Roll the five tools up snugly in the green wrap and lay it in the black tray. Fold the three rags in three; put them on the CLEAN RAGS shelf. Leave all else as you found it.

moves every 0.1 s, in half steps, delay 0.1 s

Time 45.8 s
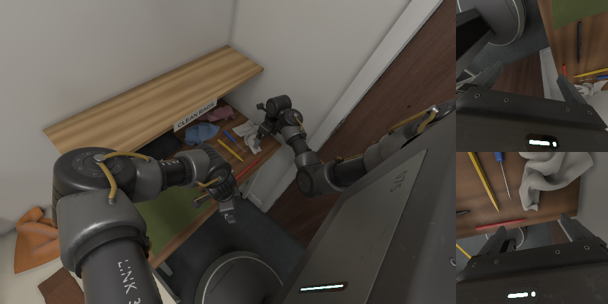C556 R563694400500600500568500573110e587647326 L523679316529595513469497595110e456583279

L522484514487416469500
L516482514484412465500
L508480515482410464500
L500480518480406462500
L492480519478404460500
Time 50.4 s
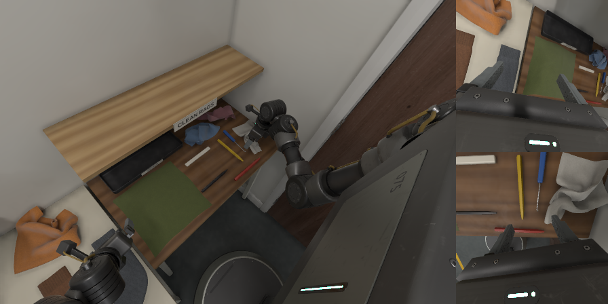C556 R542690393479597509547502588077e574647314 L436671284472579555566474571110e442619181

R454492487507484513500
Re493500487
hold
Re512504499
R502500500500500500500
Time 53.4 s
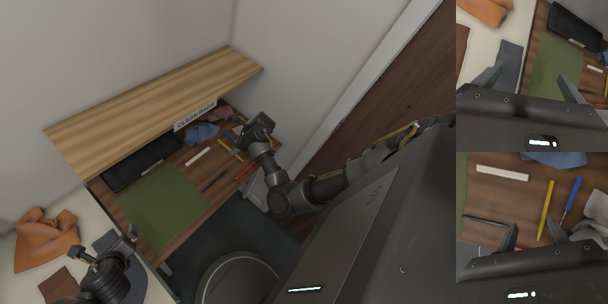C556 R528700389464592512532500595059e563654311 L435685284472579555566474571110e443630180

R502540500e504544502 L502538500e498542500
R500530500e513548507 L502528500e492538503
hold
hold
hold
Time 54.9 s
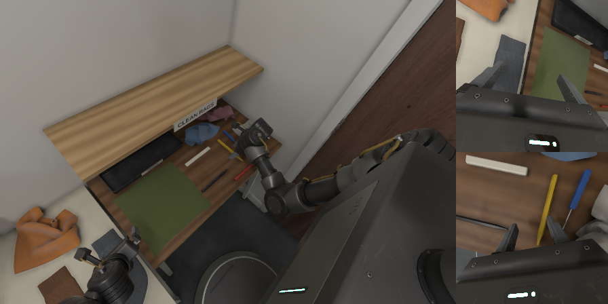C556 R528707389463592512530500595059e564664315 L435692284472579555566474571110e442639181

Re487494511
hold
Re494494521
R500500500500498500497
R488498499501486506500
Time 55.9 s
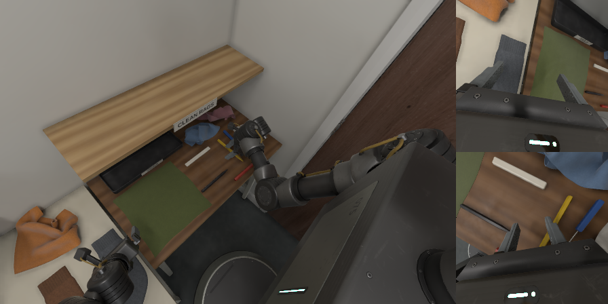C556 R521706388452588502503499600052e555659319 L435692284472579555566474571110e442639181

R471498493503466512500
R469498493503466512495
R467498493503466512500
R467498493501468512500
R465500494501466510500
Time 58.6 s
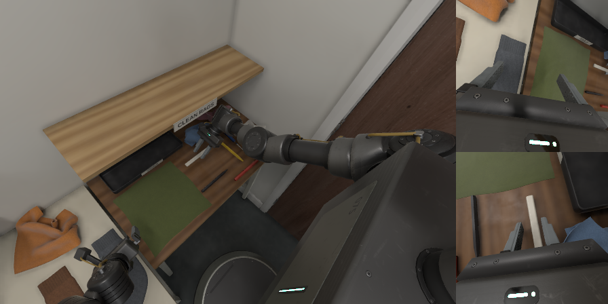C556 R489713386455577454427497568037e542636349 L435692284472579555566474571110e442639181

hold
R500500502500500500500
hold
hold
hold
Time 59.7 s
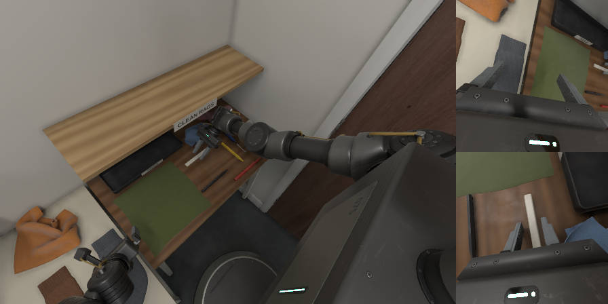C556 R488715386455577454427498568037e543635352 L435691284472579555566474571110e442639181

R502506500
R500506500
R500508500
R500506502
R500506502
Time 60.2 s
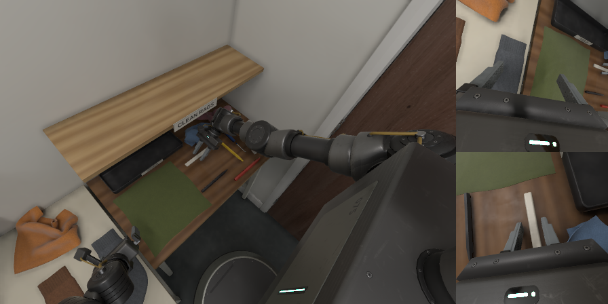C556 R489717386455577454427498568037e544634353 L435691284472579555566474571110e442639181

R500500500
hold
hold
hold
hold
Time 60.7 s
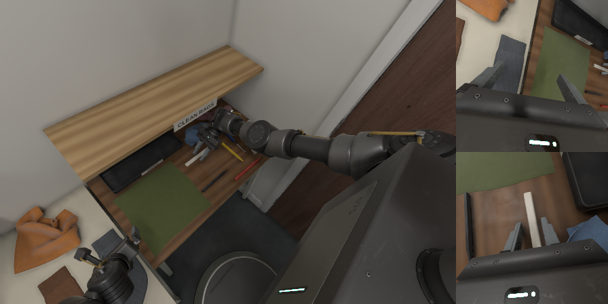C556 R489717386455577454427498568037e544634354 L435692284472579555566474571110e442639181

hold
R500498500500500500489
R500498502500500500470
hold
hold
hold
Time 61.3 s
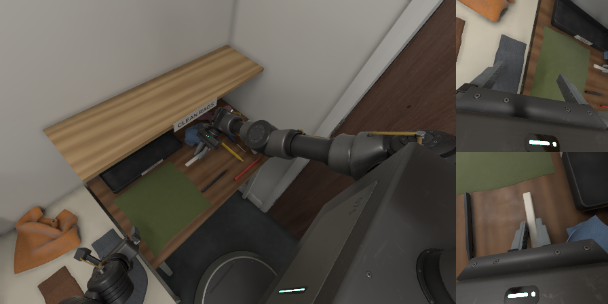C556 R489717386455577454427498568017e544634354 L435692284472579555566474571110e442639181

hold
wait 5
Re501506494
Re505516485
Re506524481
Re510524483
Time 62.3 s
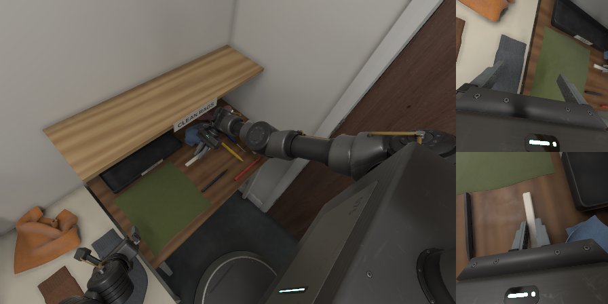C556 R488717386455577454427498568017e545637352 L435692284472579555566474571110e442639181

hold
Re514516495
Re518514500
Re521510506
Re520504514
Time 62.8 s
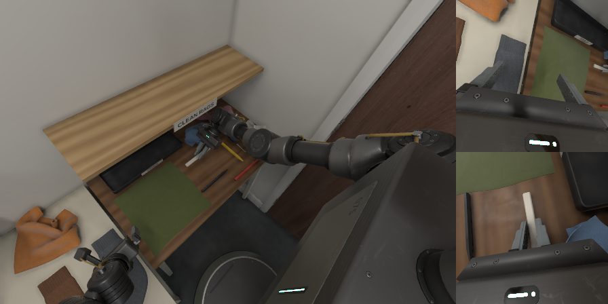C556 R488717386455577454427498568017e547640350 L435692284472579555566474571110e442639181

Re520500520
Re521496526
Re521490532
Re522482540
R500500500e521472546
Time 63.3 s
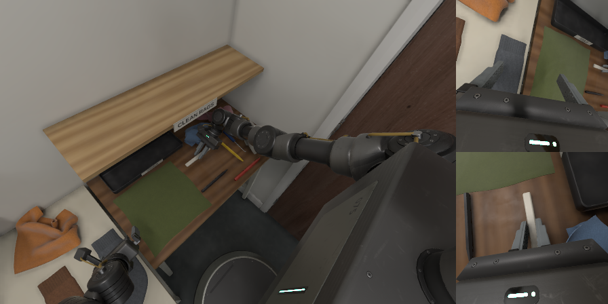C556 R489717386455577454427498568017e552640355 L435692284472579555566474571110e442639181

Re517464550
Re513456549
R504496500502504502500
R509492493506510503500e521482528
R516490500509518505500e525504511
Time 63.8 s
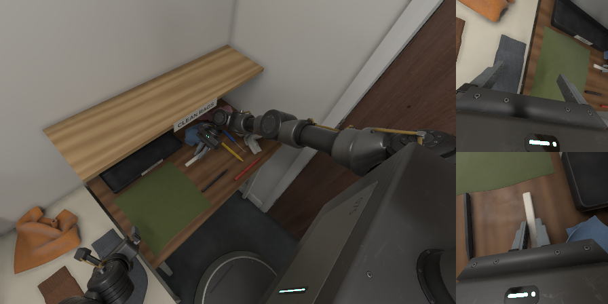C556 R489717386454577455428497569017e557631367 L435691284472579555566474571110e442639181

R515486492505518508500e533534491
R509482467497512506500e543558471
R505482449492510505500e554574458
R499484454494516505500
R496484462498526504500
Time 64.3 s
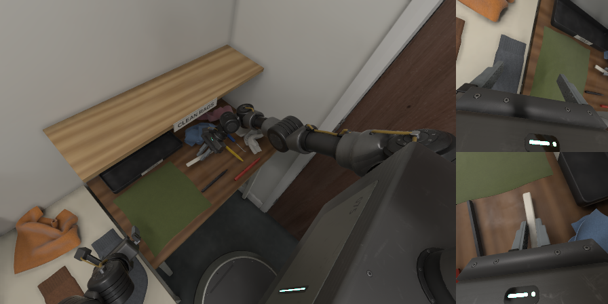C556 R491714381446576465439493579017e569644361 L435692284472579555566474571110e442639181

R492482465498532504500
R491482467498534502500
R489484469498536502500
R487486469498536500500
R487486469498534500500
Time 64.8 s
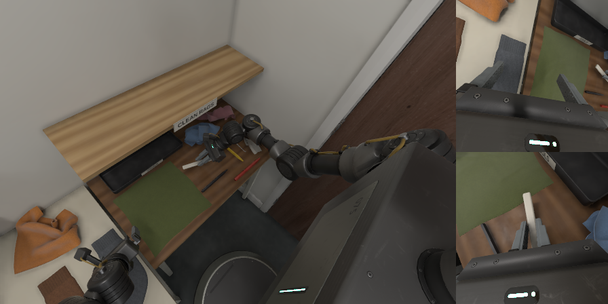C556 R489710372437575480463494593017e577660341 L435691284472579555566474571110e442639181

R487486471498534500500
R487486469498534502500
R487486469498534502500
R487486467498534500500
R487486469498536500500
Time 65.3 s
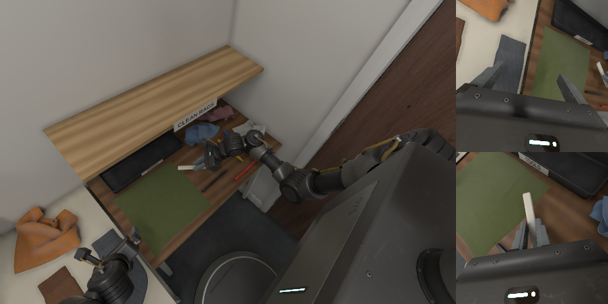C556 R486706364433574497491496600017e580667323 L435691284472579555566474571110e442639181

R487486469498536500500
R489486469498534500500
R489486471498532500500
R491488473498528500500
R492490479498522500500
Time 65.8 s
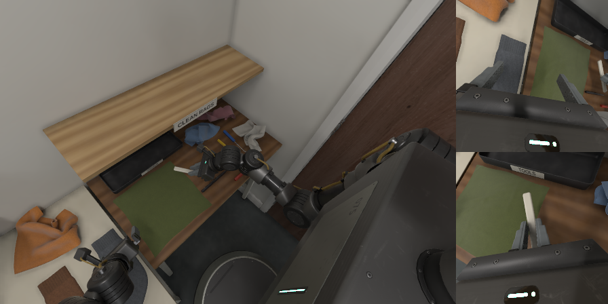C556 R483703357435574514518498598017e582670310 L435691284472579555566474571110e442639181

R494494484500516500500
R497496492500510500500
hold
hold
hold
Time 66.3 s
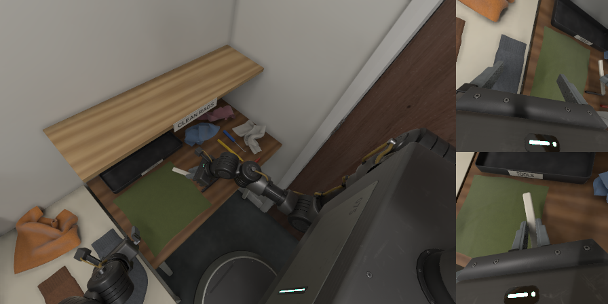C556 R482701354437575521530499595017e584670306 L435691284472579555566474571110e442639181

hold
Re515500531
Re526498556
Re529496565
R496500496500502502500e517494550
R486504485500508500500e505496526
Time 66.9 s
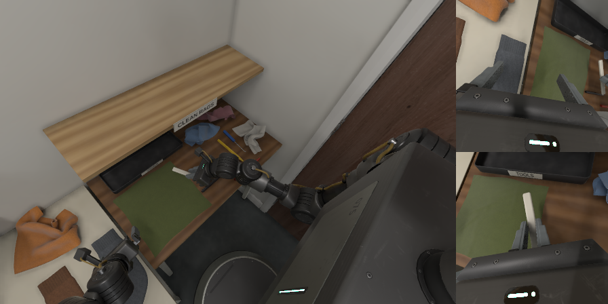C556 R482701354437575522531498595017e589670317 L435692284472579555566474571110e442639181

R475508472498516500500e489496509
R463512458498524498500
R459518450498528498500
R456520446498530498500
R458520448498532498500
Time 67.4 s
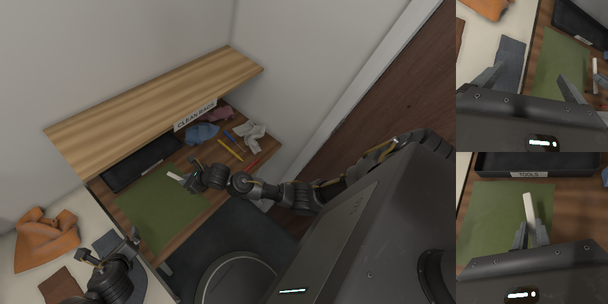C556 R474705345442575531547500588017e580668318 L435691284472579555566474571110e442639181

R458518448500532498500
R461520454500530498500
R468526463500524498500
R477530474500516498500e455488476
R491530487e481494490
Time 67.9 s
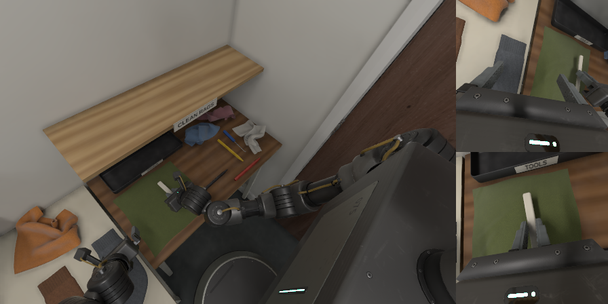C556 R464711334452576543567500575017e563664312 L435692284472579555566474571110e442639181

R498522496498502500500
hold
hold
R502500500
hold
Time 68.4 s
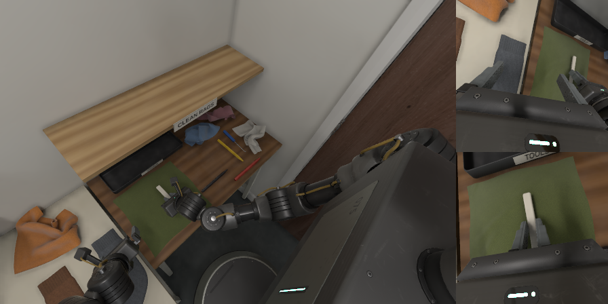C556 R463714333453577543568500573017e563664311 L435691284472579555566474571110e442639181

hold
hold
R500500500
R500504500
R498506500
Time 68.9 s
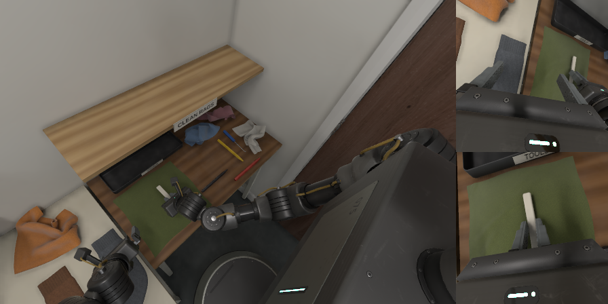C556 R463715333453577543568500573017e563664311 L435691284472579555566474571110e442639181

R500508500
R500508500
R502508500
R500506500
R500506500
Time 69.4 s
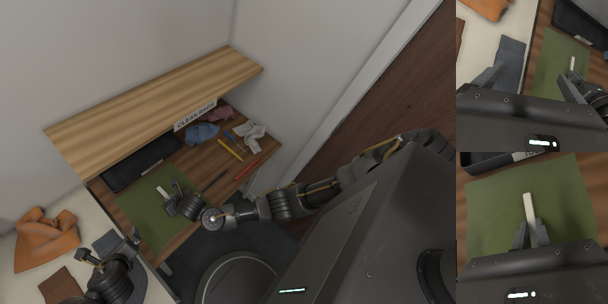C556 R463717333453577543568500574017e563664310 L435691284472579555566474571110e442639181

R500506500
R500500500
hold
R500500502
hold
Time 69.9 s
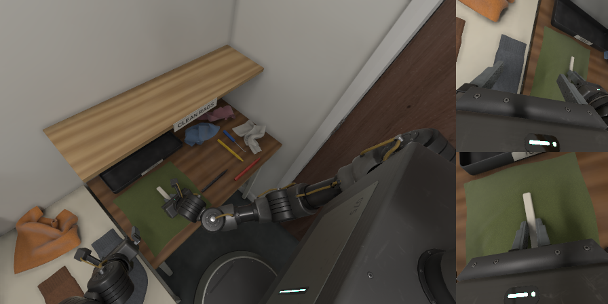C556 R463717333453577543568500574017e563664310 L435692284472579555566474571110e442639181

hold
hold
hold
R500498500500500500511
hold
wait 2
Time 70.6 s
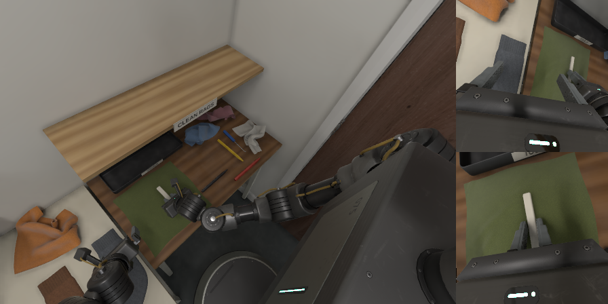C556 R463717333453577543568500574027e563664310 L435691284472579555566474571110e442639181

hold
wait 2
R502482498498500498500
R506464499495500494503
R517448510493500493500
R531446527491500491500
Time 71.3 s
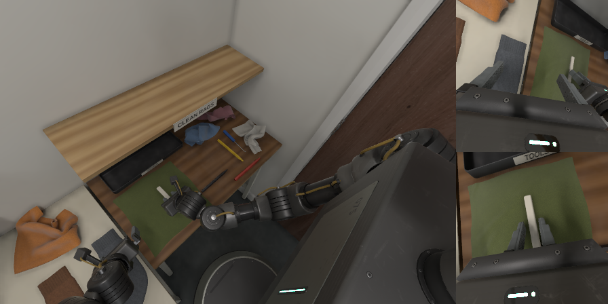C556 R465710333455579541568500574031e563664313 L435691284472579555566474571110e442639181

R547462545491500491500
R556482561493502491500
R563496568495502492500
R561498568495500492500
R561500568495500494500
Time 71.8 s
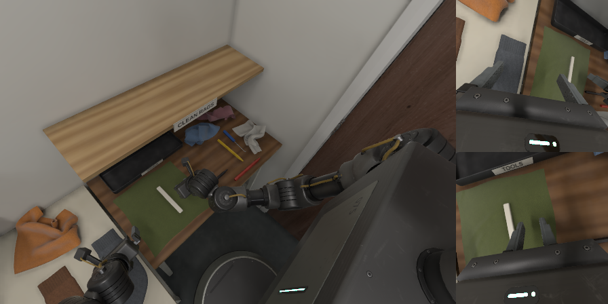C556 R477705346460584537568500573031e571665320 L435692284472579555566474571110e442639181

R561500568495500494500
R563500568495500494500
R561498568495500494503
R561498568495500494500
R561498566493500493500
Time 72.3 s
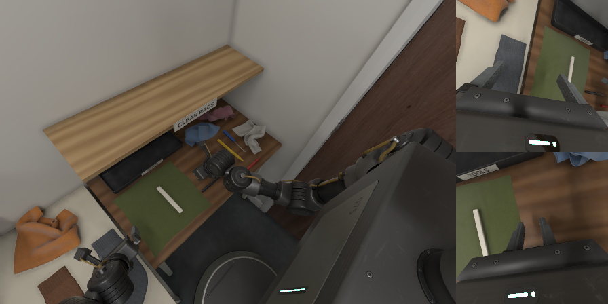C556 R494705364465588532568500574034e583669317 L435691284472579555566474571110e442639181

R559498566495500492500
R559500566495502494500
R561500568495502494500
R563500566495500494500
R563498568495500494500
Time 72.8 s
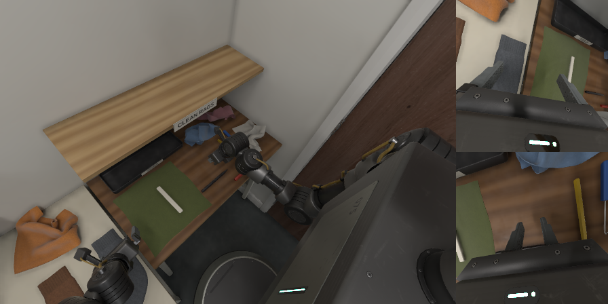C556 R509704381469591528568500573034e581669313 L435691284472579555566474571110e442639181

R561498566495500492503
R561498568495500492500
R559502566495500492500
R548516553495502494500
R534528539
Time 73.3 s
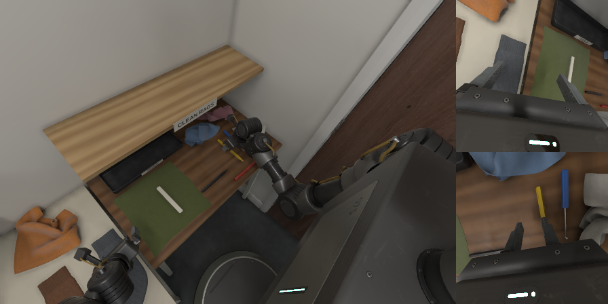C556 R524705397474594524568500574037e576667317 L435691284472579555566474571110e442639181

R518532520
R507528505
R502516500
hold
R500500500
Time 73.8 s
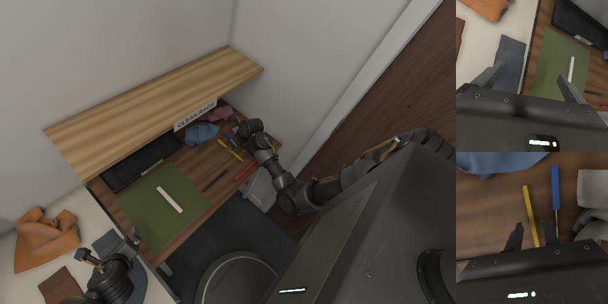C556 R526711399475594524568500573037e576667318 L435691284472579555566474571110e442639181

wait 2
R502506500
R502510500
R502518500
R502522500
R502522498
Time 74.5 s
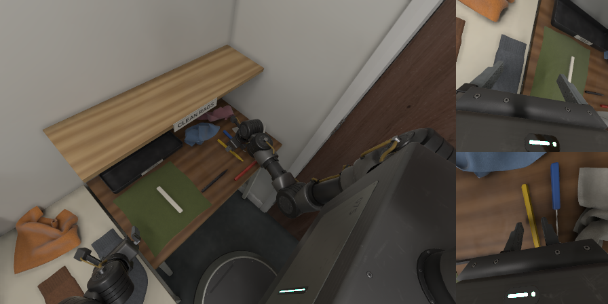C556 R526713399475594524568500573037e576667317 L435691284472579555566474571110e442639181

R502518498
R502512500
R502510500
hold
hold
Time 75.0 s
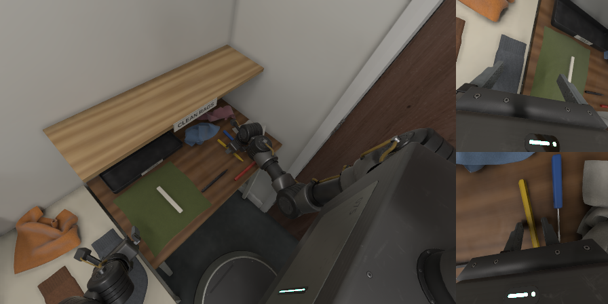C556 R527717399475594524568500573037e576667317 L435691284472579555566474571110e442639181

hold
R500500500500500500463
hold
hold
hold
hold
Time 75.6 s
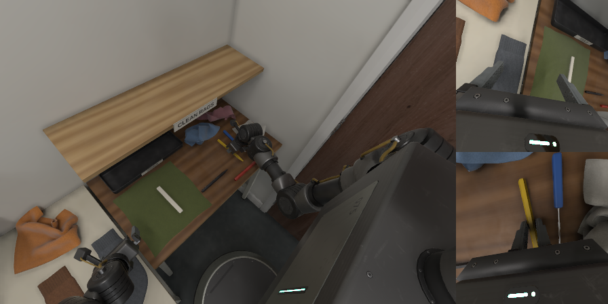C556 R527718399475594524568500573013e576667317 L435691284472579555566474571110e442639181

hold
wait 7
Re509502505
Re517502510
Re520502514
R502490500
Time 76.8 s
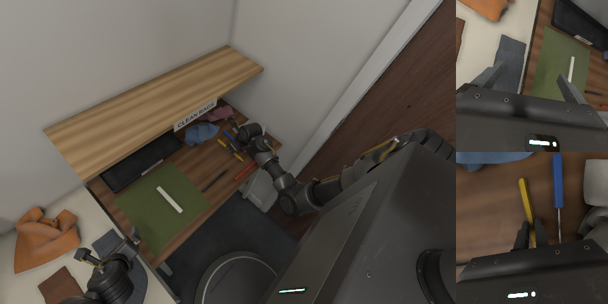C556 R527718399475594524568500573013e578668318 L435692284472579555566474571110e442639181

R500474500
R493454493
R480440480
R464444461
R448468447
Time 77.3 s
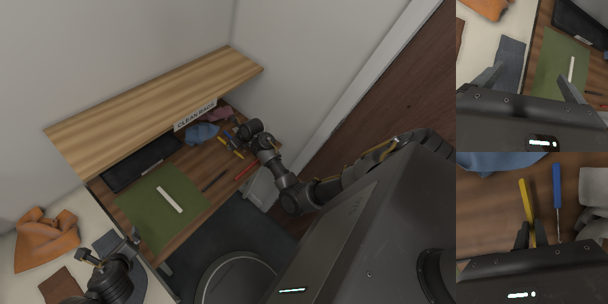C556 R524708397475594524568500573013e578668317 L435692284472579555566474571110e442639181

R439490436
R433498433
R433500433
R433500431
R433500431
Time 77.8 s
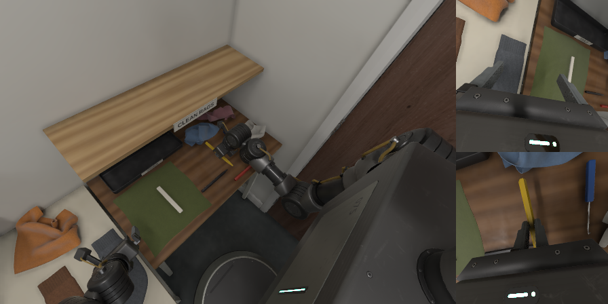C556 R510705382475594524568499573013e581668318 L435691284472579555566474571110e442639181

R433498431
R433498431
R433500431
R433500431
R433500431
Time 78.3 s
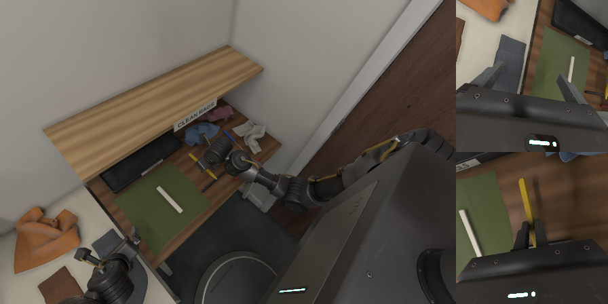C556 R493705365475594524568499573013e577667322 L435691284472579555566474571110e442639181

R433498431
R433498431
R432498429
R435500430
R433500431
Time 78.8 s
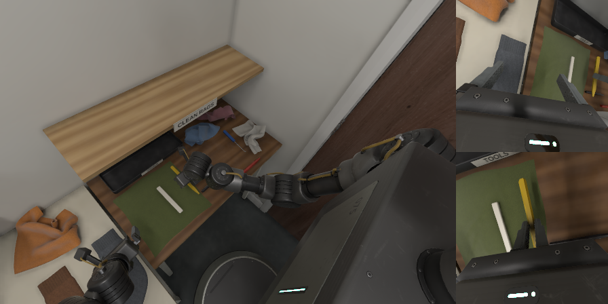C556 R474705346475594524568500573013e563662322 L435691284472579555566474571110e442639181

R433502433
R442510440e448478481
R457526454
R475536472
R489534487
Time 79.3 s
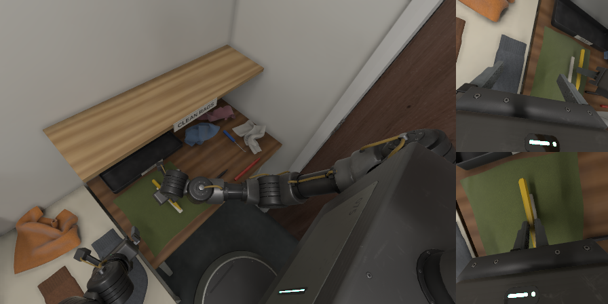C556 R460709331475594524568499573013e551657317 L435692284472579555566474571110e442639181

R498524496
hold
R502504500
hold
hold
hold
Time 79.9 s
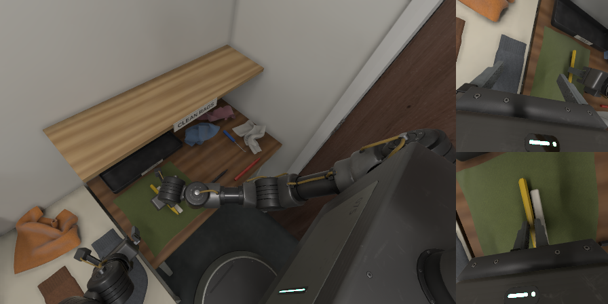C556 R459713331475594524568500573013e551657316 L435692284472579555566474571110e442639181

R500502500
R500504500
R500506500
R502506500
R502508500
R502508500
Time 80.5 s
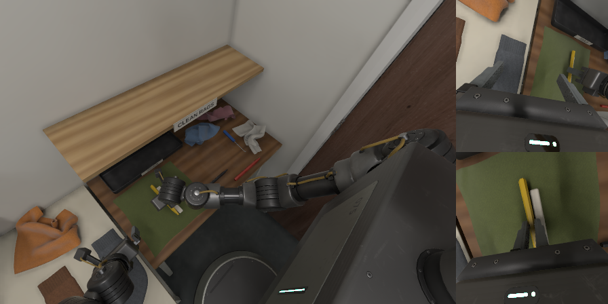C556 R459714330475594524568500573013e551657316 L435692284472579555566474571110e442639181

R502506498
R502506498
R502506500
R502506500
R500500500
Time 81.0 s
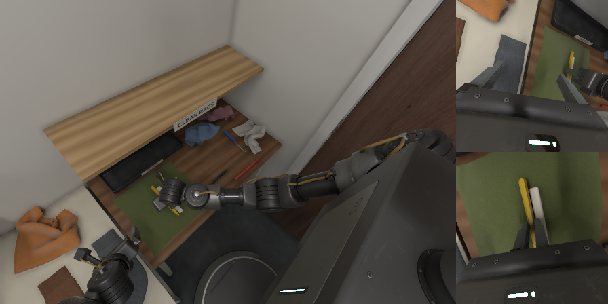C556 R460716330475594524568500573013e551658316 L435691284472579555566474571110e442639181

hold
hold
hold
hold
hold
R500500502500498500510
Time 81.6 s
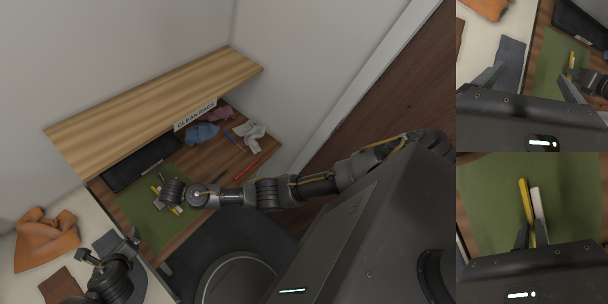C556 R460716330475594524568500573013e551658316 L435691284472579555566474571110e442639181

R500498502498498500508
hold
hold
hold
hold
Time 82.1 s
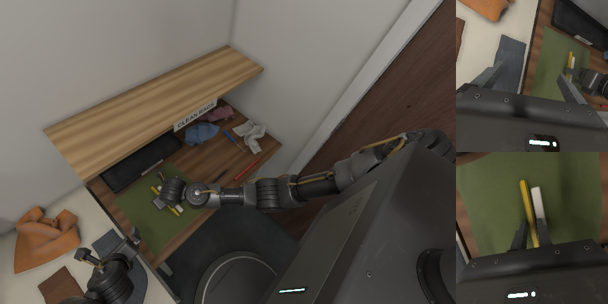C556 R460715330474594523568501574021e551658316 L435691284472579555566474571110e442639181

hold
R500482500500500500503
R504462502500498500508
R519446510502490498500
R538448520502482496500
R557464530500474496500
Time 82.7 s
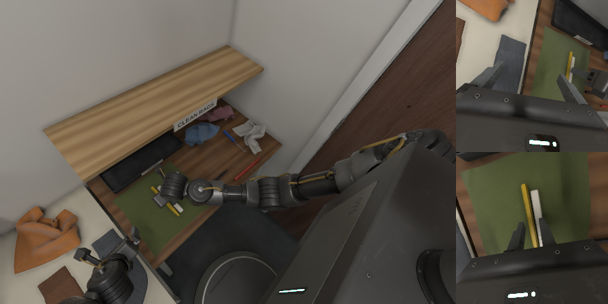C556 R462708331474594522564500577029e553658317 L435692284472579555566474571110e442639181

R566484533500468496500
R572498535500464496500
R572500535500464496500
R570500535499464494503
R570500535501464494500
